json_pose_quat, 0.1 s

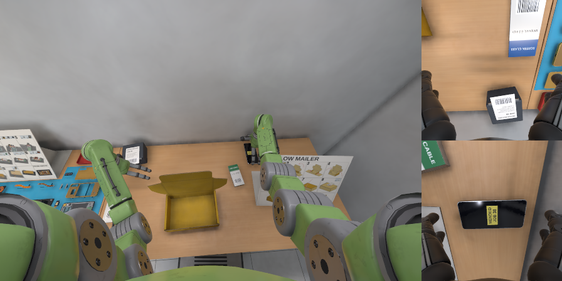R 605 -252 44, 0 0 -100, 100 5 0, 126, tips 19 -93 133, 18 94 134, -18 94 133, -18 -94 133. L 407 401 133, 4 0 -100, 0 100 0, 126, tips 19 101 127, 18 -102 129, -18 -101 129, -18 103 129. Base. Head 0 55. Camera 106 0 862, 57 0 -82, 0 -100 0
{"right": {"position": [0.605, -0.252, 0.044], "rotation": [0.001, 0.689, 0.725, 0.000], "gripper": 0.126, "thumb": [0.019, -0.093, 0.133], "index": [0.018, 0.094, 0.134], "middle": [-0.018, 0.094, 0.133], "ring": [-0.018, -0.094, 0.133]}, "left": {"position": [0.407, 0.401, 0.133], "rotation": [0.022, 0.002, 1.000, 0.000], "gripper": 0.126, "thumb": [0.019, 0.101, 0.127], "index": [0.018, -0.102, 0.129], "middle": [-0.018, -0.101, 0.129], "ring": [-0.018, 0.103, 0.129]}, "base": [0.000, 0.000, 0.000], "head": [-0.001, 0.960]}

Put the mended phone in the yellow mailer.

{"right": {"position": [0.605, -0.253, 0.034], "thumb": [0.019, -0.094, 0.132], "middle": [-0.018, 0.095, 0.133], "ring": [-0.018, -0.094, 0.134]}, "left": {"index": [0.018, -0.103, 0.128], "middle": [-0.018, -0.102, 0.129], "ring": [-0.018, 0.102, 0.128]}}
